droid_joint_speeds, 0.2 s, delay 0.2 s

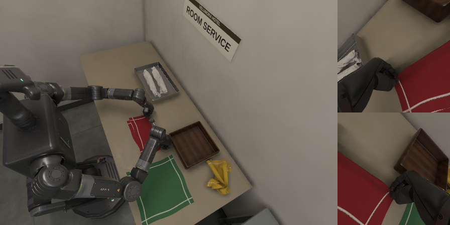R joints 49 21 -48 83 35 -91 40, 522 -124 826, -34 0 -94, 94 0 -34, 0, tips 16 43 123, 21 58 126, 4 55 124, -13 56 122, -28 57 109. L joints 48 21 -46 83 35 -91 39, 523 129 827, -34 0 -94, -94 0 34, 0, tips 18 -44 123, 21 -59 126, 4 -54 124, -12 -57 122, -27 -58 110. Torso joints 308. Base. Camera 292 -521 1875, 31 47 -82, 89 -45 8

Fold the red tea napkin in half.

[0.02, -0.01, 0.01, -0.01, 0.01, -0.01, -0.01, 0.84, 0.000, -0.011, 0.000, -0.001, 0.022, 0.000, 0.000, 0.009, -0.001, 0.000, 0.019, 0.000, 0.000, 0.021, 0.000, 0.02, 0.00, 0.00, -0.01, 0.01, -0.01, -0.01, 0.85, 0.001, 0.001, -0.005, 0.001, -0.020, 0.000, 0.000, -0.006, -0.001, 0.000, -0.016, 0.000, 0.000, -0.019, 0.000, 0.000, 0.000, 0.000, 0.00]
